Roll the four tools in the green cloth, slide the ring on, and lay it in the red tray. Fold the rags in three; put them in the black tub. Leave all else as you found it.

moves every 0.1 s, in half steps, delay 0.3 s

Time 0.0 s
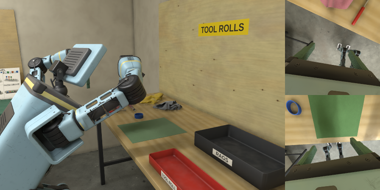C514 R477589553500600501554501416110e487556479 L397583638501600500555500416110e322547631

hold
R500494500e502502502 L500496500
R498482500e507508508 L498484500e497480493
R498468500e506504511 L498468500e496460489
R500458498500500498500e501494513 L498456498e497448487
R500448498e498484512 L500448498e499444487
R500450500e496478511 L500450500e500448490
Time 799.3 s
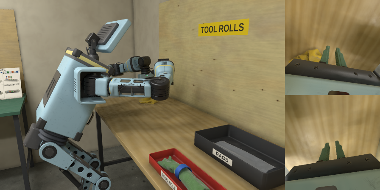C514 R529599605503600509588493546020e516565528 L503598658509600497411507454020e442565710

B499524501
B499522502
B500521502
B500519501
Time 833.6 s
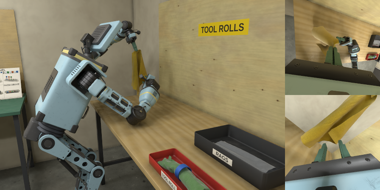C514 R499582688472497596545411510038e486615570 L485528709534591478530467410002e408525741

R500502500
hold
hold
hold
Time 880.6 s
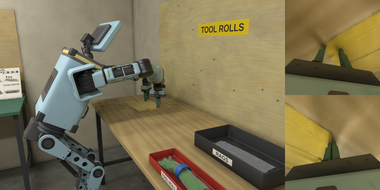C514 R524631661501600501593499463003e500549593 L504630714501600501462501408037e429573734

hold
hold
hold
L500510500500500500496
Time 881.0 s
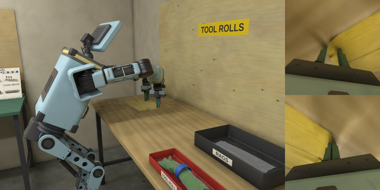C514 R524631661501600501593500463003e500549593 L504630714500600501462501408033e429573734

hold
L500508502
hold
L500508502502500500496
L500508500
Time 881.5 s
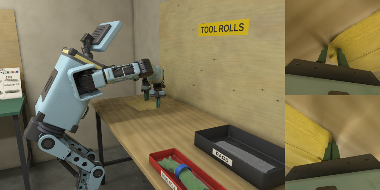C514 R524631661501600501593500463003e500549593 L504630714501600501462501408030e429573734

R500508498
L500508502500500502500
L500510502500500502496
hold
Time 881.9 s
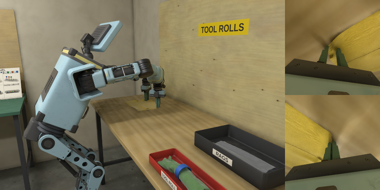C514 R524631661501600501593500463003e500549593 L504630714501600501462502408026e429573734

L500508502
hold
L500508502500500500495
hold
L500510502
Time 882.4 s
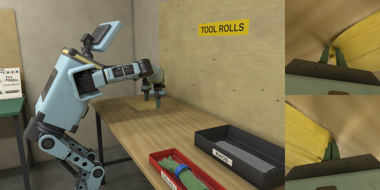C514 R524631661501600501593500463003e500549593 L504630713500600501462501408018e429573733

hold
L500508502500500502496
hold
hold
L500510502
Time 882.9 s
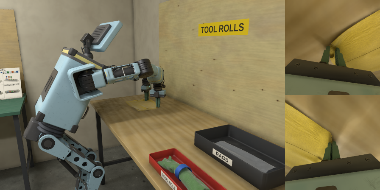C514 R524631661501600501593500463003e500549593 L504630713501600501462501408015e429573733

L500510500502500500496
hold
L500508502
hold
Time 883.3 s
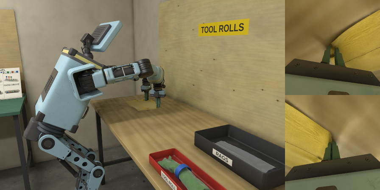C514 R524631661501600501593500463003e500549593 L504630713500600501462501408011e429573733

L500508502500500500497
hold
L500510502
hold
L500508502
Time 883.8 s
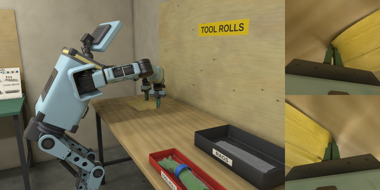C514 R524631661501600501593500463003e500549593 L504630713501600501462501408007e429573734

L500508502500500502495
hold
L500510500
hold
hold
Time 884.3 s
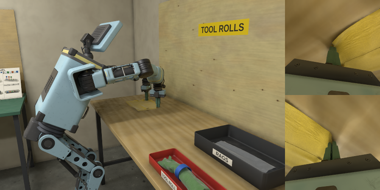C514 R524631661501600501593500463003e500549593 L504630713500600501462501408000e429573733

L500508502
hold
hold
hold
hold
L500510500
hold
hold
L500508502
hold
hold
hold
hold
L500510500
hold
hold
L500508502
hold
hold
hold
hold
L500510500
hold
hold
L500508502
hold
hold
hold
hold
hold
L500510500
hold
hold
L500508502
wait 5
L500510500
hold
hold
L500508502
hold
hold
L500508500
hold
hold
L500510500
hold
hold
hold
L500498500
L500494500500502500507
L502492502500504500500
L502492502500506500511
L502492500500512500500
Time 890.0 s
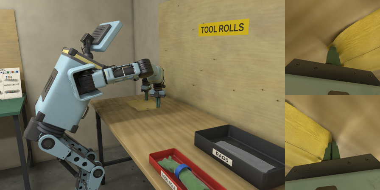C514 R524631661500600501593500463003e500549593 L503629713500600501461501408000e429573734

L500494500500518500507
L500494502498526502500
L501496504498530502507
L502498502500534500500
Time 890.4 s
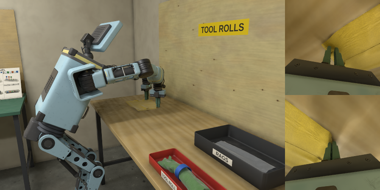C514 R524631661501600501593500463003e500549593 L503628713500600501453501412018e429572734

L502498502500536500508
L502498502500536500500
L502500502500536500507
L500500502500534500500
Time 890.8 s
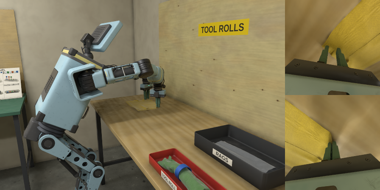C514 R524631661501600501593500463003e500549593 L504627714500600500430500428033e429571734

L500500502500528500500
L500500500500516500500
L502500500500506500500
hold
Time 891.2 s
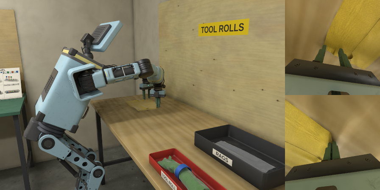C514 R524631661501600501593500463003e500549593 L503626714500600500417500445040e429571734

hold
L498508508500510500500e497496504
L499514514500518500500
L500516512500516500500
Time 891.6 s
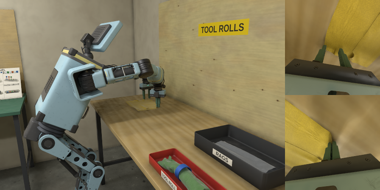C514 R524631661501600501593500463003e500549593 L504626714500600500415500448040e429571734

L499514504500510500500
L500510500
L500506500500502500500
L500504500500502500500
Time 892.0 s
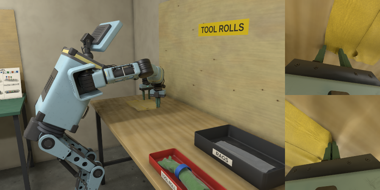C514 R524631661500600501593500463003e500549593 L503629716500600501410501457040e429572734

hold
hold
hold
L502504500
L502506500
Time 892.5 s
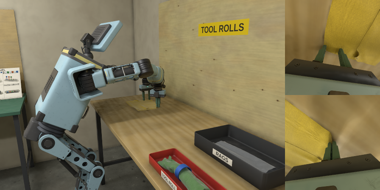C514 R524631661501600501593500463003e500549593 L503630716500600501409501458040e428572735

L500508500
hold
hold
hold
hold
L500508500500500500494
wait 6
L502510500
L502510500500500500497
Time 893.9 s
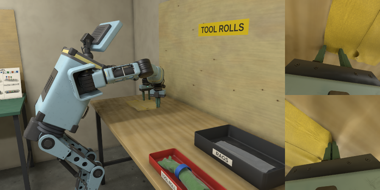C514 R524631661501600501593500463003e500549593 L503630716501600501409501458035e428572735

L500508500
hold
hold
L500508500500500500495
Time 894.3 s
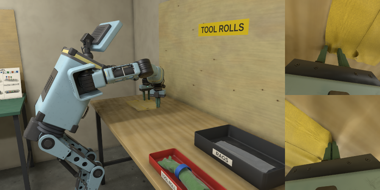C514 R524631661501600501593500463003e500549593 L503630716501600501409501458032e428572734

hold
hold
hold
L500510500500500500497
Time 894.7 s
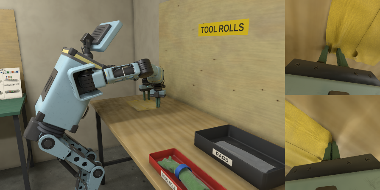C514 R524631661501600501593500463003e500549593 L503630716501600501409501458027e428572735

L498508500
hold
hold
L500510500500500502496
hold
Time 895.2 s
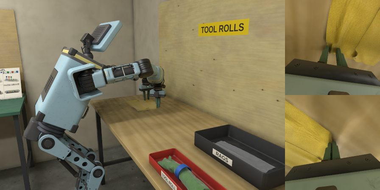C514 R524631661501600501593500463003e500549593 L503630716501600501409501458024e428572735

L500508500
hold
L500508500500500500496
hold
hold
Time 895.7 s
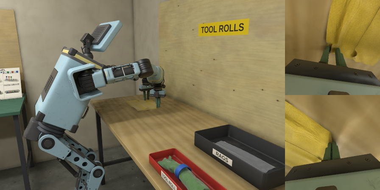C514 R524631661501600501593500463003e500549593 L503630716500600500409501458020e428572735

hold
L498510500500500500496
hold
hold
L500508502
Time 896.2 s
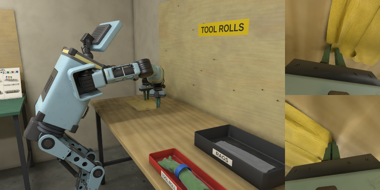C514 R524631661501600501593500463003e500549593 L503630716501600500409501458013e428572735

L498508502500500502497
L498508500500500502505
L500510500500500500490
hold
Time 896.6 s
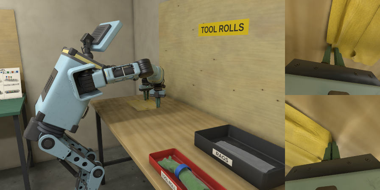C514 R524631661501600501593500463003e500549593 L503630716501600500409501458008e428572735

L500508502
hold
hold
L498508500
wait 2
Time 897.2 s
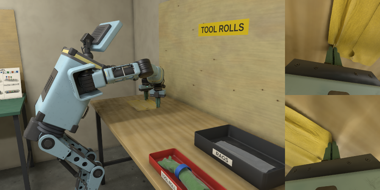C514 R524631661501600501593500463003e500549593 L503630716501600500409501458003e428573735

hold
L500510502
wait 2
R498500500500496502500 L498504500
R496490499502492502500 L498496500500500502500
R496478499505488503500 L498488500498502502500
R494470501507484504500 L500478500496502501500
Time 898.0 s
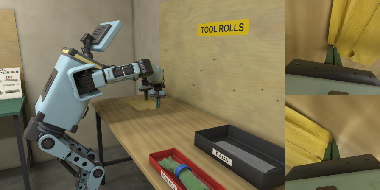C514 R524631661500600501593500464003e500549592 L502630716501600500409501458003e428573735

R490468500509480504500 L496474499496502501500
R486470499509478504500 L492476498496502499500
R482470496512474502500 L488480498494504499500
R480470496514472503500 L486480497492504498500
